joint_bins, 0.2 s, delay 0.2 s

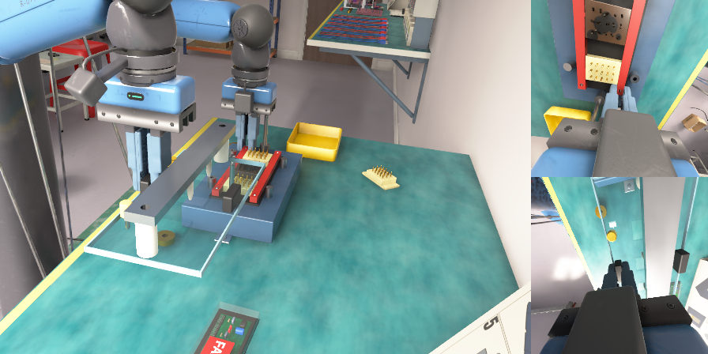R joints 8 -16 127 0 -111 -99, 321 -249 162, 0 0 -100, 100 3 0, 11. L joints -20 -15 108 0 -93 -68, 328 124 61, 0 0 -100, -100 -3 0, 11. Torso joints 822. Base. Camera 565 -693 425, -21 87 -45, 96 26 6

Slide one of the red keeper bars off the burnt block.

128 128 128 128 128 128 0 126 124 142 128 117 130 0 128 128 128 128
